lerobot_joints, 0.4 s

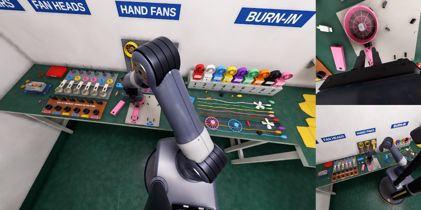R joints -47 50 84 0 46 48, 386 356 66, 0 0 -100, -1 -100 0, 22. Torso joints 535. Base. Camera 7 162 743, 49 6 -87, 11 -99 0
{"j1.pos": -47.5, "j2.pos": 50.2, "j3.pos": 84.0, "j4.pos": 0.0, "j5.pos": 45.6, "j6.pos": 48.0, "grip.pos": 20, "t1.pos": 534.8, "forward.pos": 0.0, "left.pos": 0.0, "turn_left.pos": 0.0}

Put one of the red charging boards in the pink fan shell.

{"j1.pos": -49.2, "j2.pos": 45.3, "j3.pos": 90.4, "j4.pos": -0.1, "j5.pos": 44.2, "j6.pos": 46.5, "grip.pos": 22, "t1.pos": 534.8, "forward.pos": 0.1, "left.pos": 0.0, "turn_left.pos": 0.0}
